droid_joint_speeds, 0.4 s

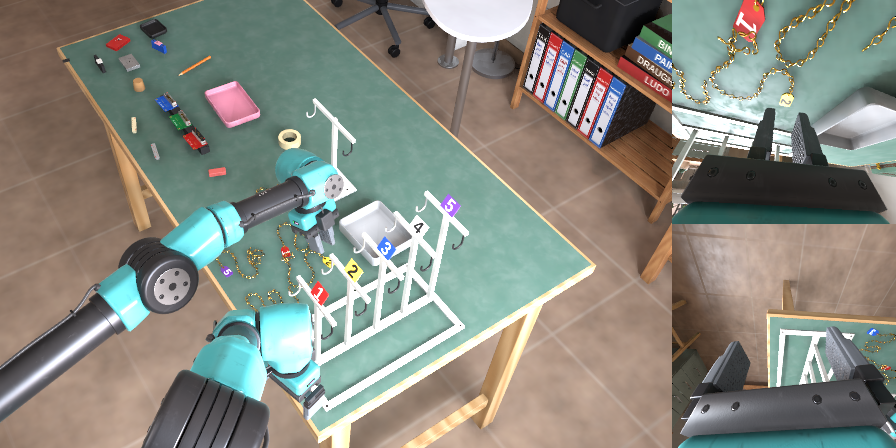R joints -24 31 120 -28 41 47, 521 -99 964, 0 0 -100, 0 100 0, 94. L joints -6 78 22 0 80 -86, 858 136 860, -2 -34 -94, 100 -4 0, 24. Camera 123 -528 2107, 49 42 -77, 67 -75 2

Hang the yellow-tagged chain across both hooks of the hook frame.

[0.00, 0.00, 0.00, 0.00, 0.00, 0.00, 0.00, 0.00, 0.02, -0.02, 0.00, 0.00, 0.00, 0.75]
